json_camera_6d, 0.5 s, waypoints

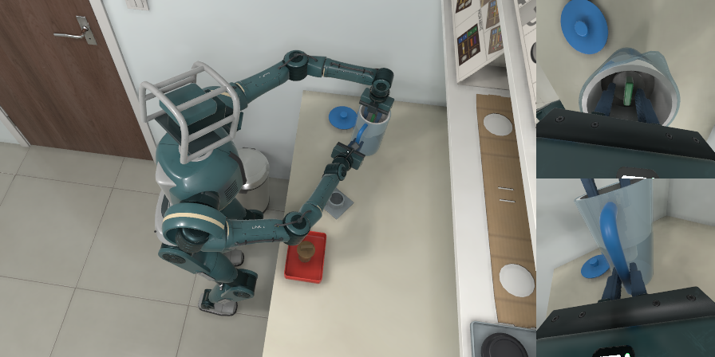R 339 -134 1742, 50 -54 68, 85 46 -26, 16. L 389 -228 1730, 1 50 86, 87 43 -25, 36. Base. Camera 1548, 0 -51 -86
{"right": {"position": [0.339, -0.134, 1.742], "rotation": [0.172, -0.705, -0.688, 0.847, 0.462, -0.262], "gripper": 0.016}, "left": {"position": [0.389, -0.228, 1.730], "rotation": [0.496, -0.751, 0.436, 0.868, 0.426, -0.254], "gripper": 0.036}, "base": [0.000, 0.000, 0.000]}

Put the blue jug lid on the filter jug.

{"right": {"position": [0.340, -0.132, 1.741], "rotation": [0.166, -0.707, -0.688, 0.844, 0.463, -0.271], "gripper": 0.000}, "left": {"position": [0.370, -0.299, 1.674], "rotation": [0.409, -0.789, 0.459, 0.913, 0.351, -0.210], "gripper": 0.064}, "base": [0.000, 0.000, 0.000]}
